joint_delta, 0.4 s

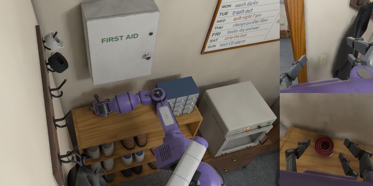R joints -30 89 45 96 -126 79 92, 380 -765 72, 3 -64 -77, -100 -5 1, 105. L joints 42 74 61 134 -83 76 44, 428 266 498, 84 -53 -7, -48 -81 35, 128. Torso joints 429. Camera 525 312 1601, -23 -57 -78, -95 30 7

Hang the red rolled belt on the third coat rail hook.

R498523442466507441528500 L501502500498501500500500 T499
